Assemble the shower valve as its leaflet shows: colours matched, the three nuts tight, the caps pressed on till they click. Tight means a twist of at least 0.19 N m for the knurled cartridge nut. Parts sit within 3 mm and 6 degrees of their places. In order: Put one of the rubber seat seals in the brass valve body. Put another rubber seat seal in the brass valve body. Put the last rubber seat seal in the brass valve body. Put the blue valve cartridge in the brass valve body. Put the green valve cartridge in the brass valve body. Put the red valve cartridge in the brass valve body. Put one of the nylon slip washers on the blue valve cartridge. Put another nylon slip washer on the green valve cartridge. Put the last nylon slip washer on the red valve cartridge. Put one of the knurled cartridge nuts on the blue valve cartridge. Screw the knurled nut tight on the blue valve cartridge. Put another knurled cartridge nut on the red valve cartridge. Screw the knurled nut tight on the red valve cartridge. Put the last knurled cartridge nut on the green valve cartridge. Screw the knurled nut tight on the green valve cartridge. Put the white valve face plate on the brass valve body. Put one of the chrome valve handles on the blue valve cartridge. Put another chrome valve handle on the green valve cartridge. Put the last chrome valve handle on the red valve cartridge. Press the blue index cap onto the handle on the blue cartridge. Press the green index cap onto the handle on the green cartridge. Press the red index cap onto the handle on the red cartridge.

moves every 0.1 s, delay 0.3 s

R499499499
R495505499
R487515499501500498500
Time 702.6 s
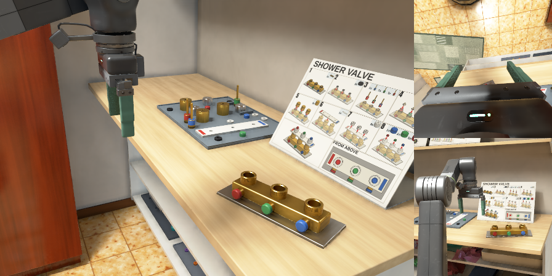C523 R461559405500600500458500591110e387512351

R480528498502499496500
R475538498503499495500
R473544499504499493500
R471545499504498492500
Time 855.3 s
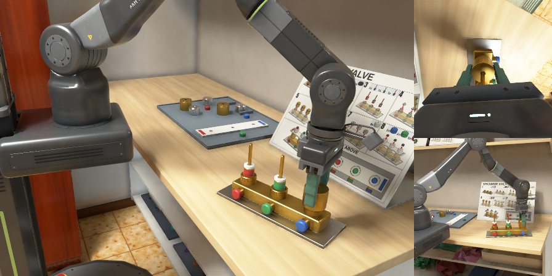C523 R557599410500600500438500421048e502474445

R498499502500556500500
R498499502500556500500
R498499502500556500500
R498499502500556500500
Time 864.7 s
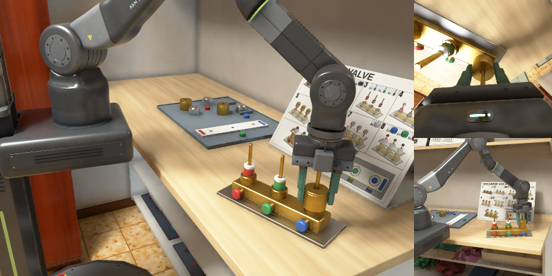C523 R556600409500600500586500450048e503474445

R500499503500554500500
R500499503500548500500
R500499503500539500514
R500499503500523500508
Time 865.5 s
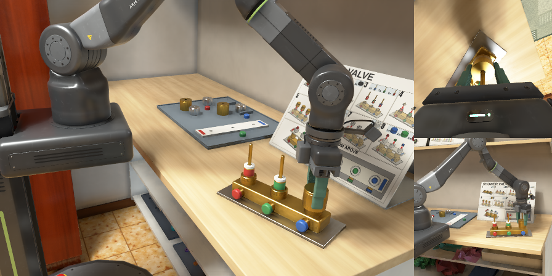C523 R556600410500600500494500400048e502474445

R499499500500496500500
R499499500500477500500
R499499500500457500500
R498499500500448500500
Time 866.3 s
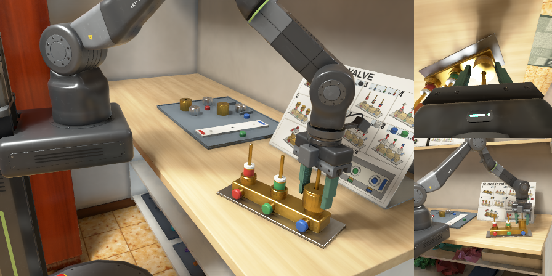C523 R556600410500600500571500429056e503474445

R499498500500446500500
R499499500500446500500
R499499501500446500500
R499499501500445500500
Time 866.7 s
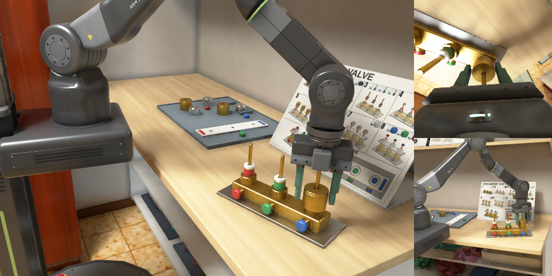C523 R557600410500600500600500503056e503474445

R499499501500445500500
R498499500500446500500
R499499500500446500500
R499499500500446500500
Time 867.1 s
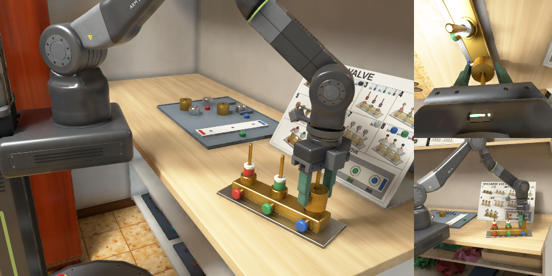C523 R557600410500600500573500568056e503474445

R499499501500445500500
R499499501500445500500
R499499501500446499500
R499499500500446499500
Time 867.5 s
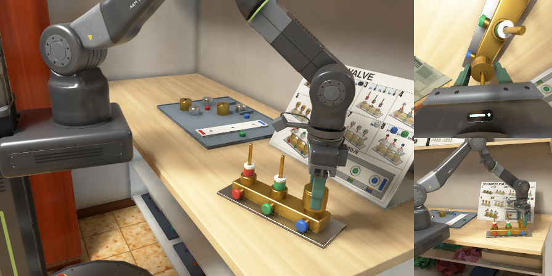C523 R556600410500600500501500600056e503474445

R498499500499446500500
R498499500499446500500
R499499501500445500500
R499499500500445500500
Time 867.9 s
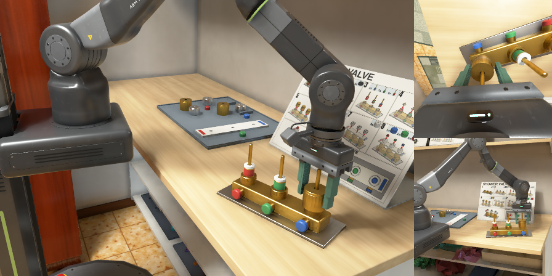C523 R556600410500600500428500570056e503474445

R499499501500446500500
R499499501500446500500
R499499500500446500500
R499499500500446500500
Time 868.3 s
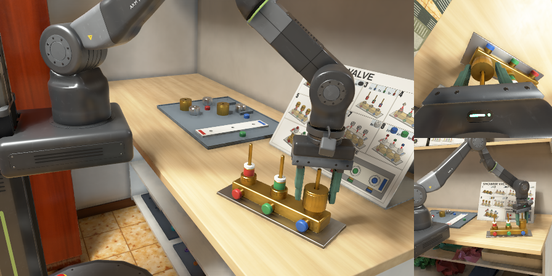C523 R556600410500600500400500495056e503474445

R499499500500449499500
R499499501500468499500
R498499501500489500500
hold
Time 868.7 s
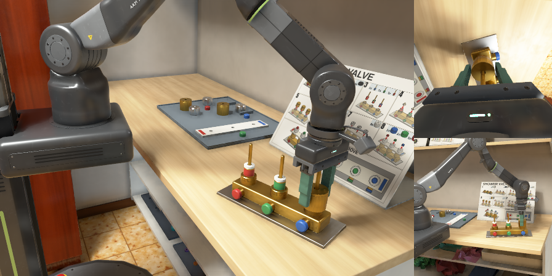C523 R557600410500600500433500425056e503474445

R499499500500500500483
hold
hold
hold
hold
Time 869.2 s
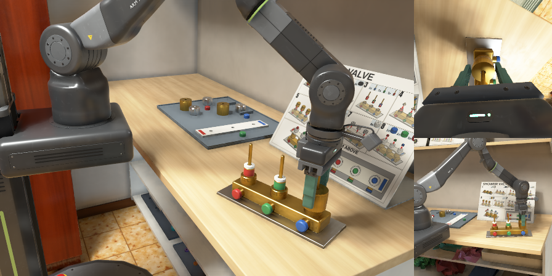C523 R556600410500600500441500419056e503474445

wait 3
R499499501500523500500
R499499501500546500500
R499499501500555500500
R499499501500556500500
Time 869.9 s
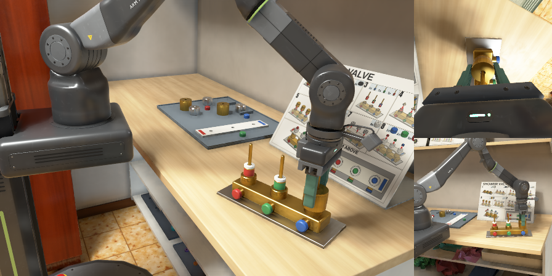C523 R556600410500600500438500421048e503474445

R499499501500556500500
R498499500500556500500
R498499500500556500500
R498499500500556500500
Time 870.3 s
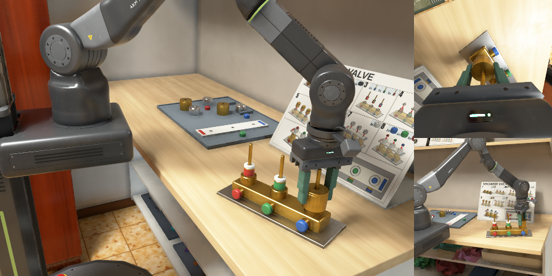C523 R557600410500600500400500502048e503474445

R497499501500556500500
R497499501500556500500
R497499501500555500500
R497499501500555500500
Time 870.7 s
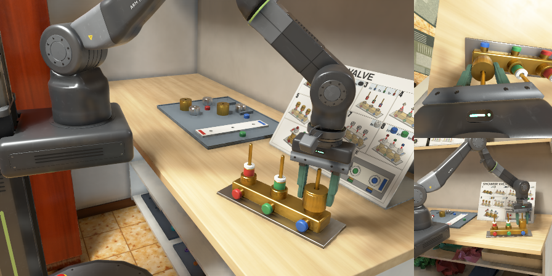C523 R557600410500600500427500568048e503474445

R497499501500556500500
R497499502500556500500
R496499502500556500500
R496499502500556500500
